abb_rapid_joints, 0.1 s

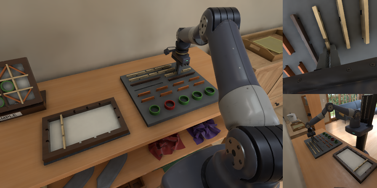R joints 21 72 40 0 67 -110, 657 -225 35, 0 0 -100, 100 0 0, 6. Torso joints 524. Base. Camera 6 302 605, 67 -30 -68, -41 -91 0
MoveAbsJ [20.6,72.4,40.4,-0.2,67.0,-110.3], vmax, fine, tool0;
g_MoveTo 6.3;
Set_torso [523.5];
Set_base [0.0,0.0,0.0];

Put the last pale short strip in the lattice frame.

MoveAbsJ [20.6,71.7,40.6,-0.2,67.6,-110.2], vmax, fine, tool0;
g_MoveTo 0.3;
